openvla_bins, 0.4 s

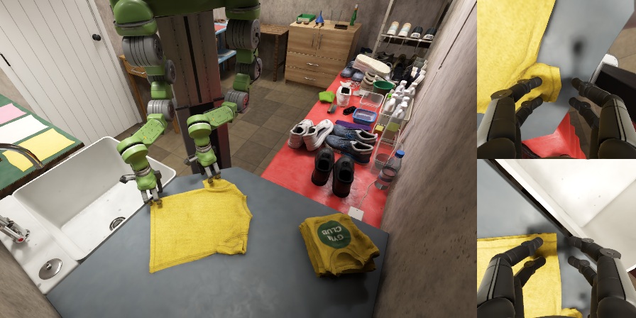R -335 151 925, 5 72 70, -21 -67 71, 39, tips 18 -28 146, 18 27 146, -18 27 146, -18 -27 146. L -126 68 994, 6 73 68, -57 -53 63, 45, tips 18 30 147, 18 -31 147, -18 -31 147, -18 30 147. Base. Camera 1621, -5 -72 -69

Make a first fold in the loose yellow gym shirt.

129 133 134 128 128 128 89 128 124 130 128 134 129 128 134 129 128 122 129 127 134 135 131 132 135 91 128 128 128 128 128 128 128 128 128 128 128 128 128 128 128
